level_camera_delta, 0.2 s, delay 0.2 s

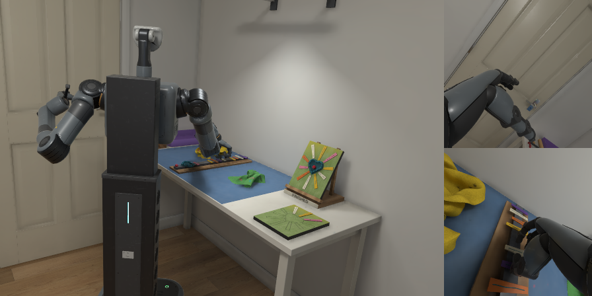R 59 649 2114, 2 100 0, 93 -1 37, 12, tips 17 27 108, 26 66 109, 6 44 75, -13 41 67. L -727 302 1856, 42 12 90, 89 11 -44, 96, tips 17 13 122, 29 -106 123, 6 -107 125, -18 -107 121. Camera 683, 2 27 96, 100 -8 0

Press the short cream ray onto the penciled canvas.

R500510500500500500499t500500500i500500500m500500500r500500500
